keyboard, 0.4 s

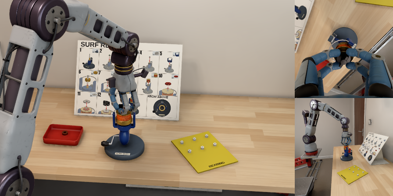R -70 789 1289, -1 100 1, 53 1 -85, 12, tips 18 -15 129, 18 13 130, -18 12 130, -18 -12 130. Camera 952, 1 50 87, 100 -1 0

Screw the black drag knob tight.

> d1 f1 e46 x12 index 0 4 2 middle 0 3 2 ring 0 -3 2
